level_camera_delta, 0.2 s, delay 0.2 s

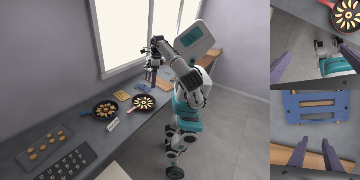R 159 769 1350, 0 100 -1, -68 1 73, 37. L 127 424 720, 0 100 0, 17 0 99, 128. Base. Camera 1718, 0 57 82, 100 0 0

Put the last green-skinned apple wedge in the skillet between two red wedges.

R522501621501532500500 L500500500500500500500 B500500500
